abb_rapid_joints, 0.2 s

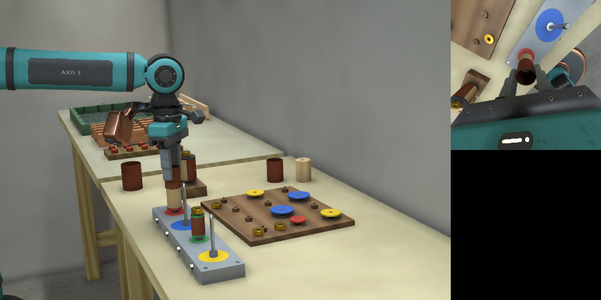R joints 2 -18 114 0 84 -150, 476 -13 123, 1 0 -100, -53 -85 0, 35. Camera 338 -1430 517, 18 95 -24, 98 -19 -5
MoveAbsJ [1.8,-17.6,113.7,-0.1,83.5,-149.9], vmax, fine, tool0;
g_MoveTo 35.1;

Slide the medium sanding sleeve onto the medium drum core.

MoveAbsJ [1.7,-17.5,114.1,-0.1,83.1,-149.9], vmax, fine, tool0;
g_MoveTo 33.2;
